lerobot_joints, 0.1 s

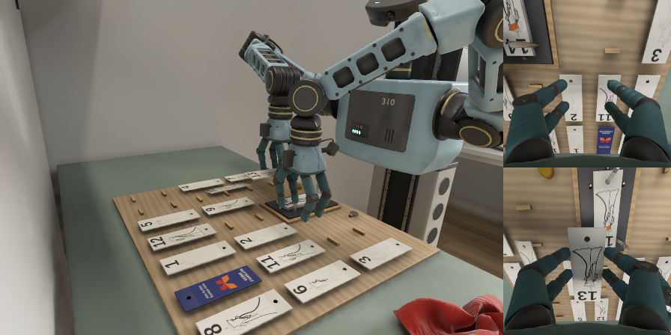R joints 128 30 -116 116 -63 73 166, 385 -75 111, 1 -1 -100, 3 100 -1, 44, tips 19 -30 131, 19 30 131, -19 30 131, -19 -30 131. L joints 138 15 -139 104 -43 58 144, 441 85 90, -1 -1 -100, -1 100 -1, 55, tips 19 36 131, 19 -36 131, -19 -35 131, -19 36 131. Torso joints 581. Base. Camera 837 515 357, -51 -80 -31, -85 53 3
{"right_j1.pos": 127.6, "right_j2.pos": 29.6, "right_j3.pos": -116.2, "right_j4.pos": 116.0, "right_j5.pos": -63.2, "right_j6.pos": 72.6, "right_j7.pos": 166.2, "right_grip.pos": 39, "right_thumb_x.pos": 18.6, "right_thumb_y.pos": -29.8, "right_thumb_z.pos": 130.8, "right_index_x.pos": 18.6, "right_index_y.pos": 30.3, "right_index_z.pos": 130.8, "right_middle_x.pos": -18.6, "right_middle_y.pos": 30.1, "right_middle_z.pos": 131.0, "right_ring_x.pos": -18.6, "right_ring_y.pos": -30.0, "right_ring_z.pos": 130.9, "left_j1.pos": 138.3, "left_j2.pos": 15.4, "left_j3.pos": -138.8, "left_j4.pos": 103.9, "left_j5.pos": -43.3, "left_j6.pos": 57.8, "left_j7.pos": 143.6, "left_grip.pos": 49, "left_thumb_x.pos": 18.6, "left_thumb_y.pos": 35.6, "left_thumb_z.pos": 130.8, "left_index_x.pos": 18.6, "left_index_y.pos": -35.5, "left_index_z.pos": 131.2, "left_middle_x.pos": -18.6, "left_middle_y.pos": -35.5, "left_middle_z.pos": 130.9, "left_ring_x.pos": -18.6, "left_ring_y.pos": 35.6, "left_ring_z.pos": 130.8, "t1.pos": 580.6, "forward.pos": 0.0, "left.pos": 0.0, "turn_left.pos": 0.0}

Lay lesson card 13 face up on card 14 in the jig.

{"right_j1.pos": 131.7, "right_j2.pos": 25.2, "right_j3.pos": -114.2, "right_j4.pos": 123.8, "right_j5.pos": -59.5, "right_j6.pos": 67.8, "right_j7.pos": 174.2, "right_grip.pos": 26, "right_thumb_x.pos": 18.6, "right_thumb_y.pos": -25.8, "right_thumb_z.pos": 130.1, "right_index_x.pos": 18.6, "right_index_y.pos": 22.4, "right_index_z.pos": 129.2, "right_middle_x.pos": -18.6, "right_middle_y.pos": 22.1, "right_middle_z.pos": 129.3, "right_ring_x.pos": -18.6, "right_ring_y.pos": -22.3, "right_ring_z.pos": 129.8, "left_j1.pos": 129.5, "left_j2.pos": 21.2, "left_j3.pos": -138.1, "left_j4.pos": 97.2, "left_j5.pos": -52.3, "left_j6.pos": 60.6, "left_j7.pos": 140.2, "left_grip.pos": 49, "left_thumb_x.pos": 18.6, "left_thumb_y.pos": 35.8, "left_thumb_z.pos": 130.9, "left_index_x.pos": 18.6, "left_index_y.pos": -35.9, "left_index_z.pos": 131.2, "left_middle_x.pos": -18.6, "left_middle_y.pos": -35.8, "left_middle_z.pos": 131.0, "left_ring_x.pos": -18.6, "left_ring_y.pos": 35.9, "left_ring_z.pos": 130.9, "t1.pos": 581.1, "forward.pos": 0.0, "left.pos": 0.0, "turn_left.pos": 0.0}
